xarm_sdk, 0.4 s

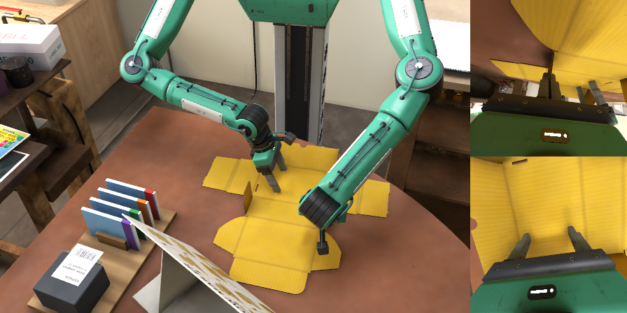R 448 50 17, 0 35 -94, 100 1 0, 79. L 569 200 49, -66 0 -75, 0 -100 0, 2. Base. Camera 1429 283 1011, -70 -26 -67, -29 96 -7
right.set_servo_cartesian([448.4, 50.0, 17.3, 179.9, -20.5, 90.8])
right.set_gripper_position(611)
left.set_servo_cartesian([569.1, 200.1, 49.0, 180.0, 41.5, 0.0])
left.set_gripper_position(17)
base.move(0.0, 0.0, 0.0)

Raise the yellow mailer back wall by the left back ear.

right.set_servo_cartesian([445.8, 49.7, 2.4, 180.0, -20.0, 91.1])
right.set_gripper_position(619)
left.set_servo_cartesian([551.4, 202.1, 58.7, 180.5, 25.7, 0.3])
left.set_gripper_position(0)
